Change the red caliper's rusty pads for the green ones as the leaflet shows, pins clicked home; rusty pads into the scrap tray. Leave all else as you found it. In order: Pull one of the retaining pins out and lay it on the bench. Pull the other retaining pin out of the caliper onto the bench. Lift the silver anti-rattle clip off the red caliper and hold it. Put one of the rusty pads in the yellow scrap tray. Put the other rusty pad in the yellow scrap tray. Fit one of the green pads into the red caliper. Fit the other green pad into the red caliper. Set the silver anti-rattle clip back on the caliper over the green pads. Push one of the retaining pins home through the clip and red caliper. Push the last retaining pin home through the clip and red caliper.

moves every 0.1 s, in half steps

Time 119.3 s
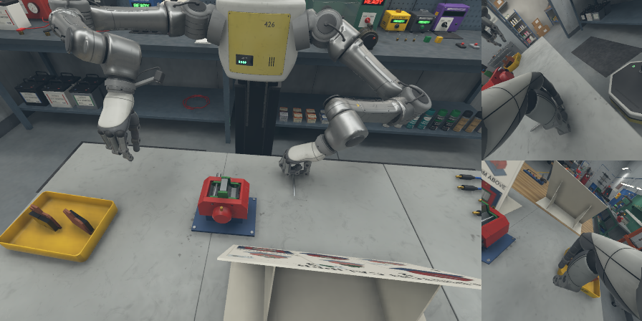C544 R433605365500600500485500401008t516533635i516568636m507547580r489543571e377550454 L548646384500600501599500485005t517464622i518433623m506454580r489456571e643605426

Lt500496500i500504500
Lt501496501i500504501
Lt500499500i500501500
Lt501490496i502509496m500499498r500500498
Lt502482492i503517491m500500496r500500497
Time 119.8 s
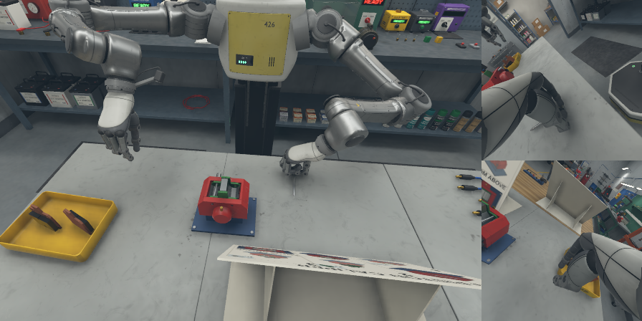C544 R433605365500600500485500401008t516533635i516568636m507547580r489543571e377550454 L548646384500600501599500485000t518461622i519436623m506453579r489456571e643605426

Lt502479490i504520489r500500497
L501500502t502480491m500500497r500500497
Lt502479490i504520489m500500497r500500497
Lt502479491m500500497r500500497
Lt502479491m500500497r500500497
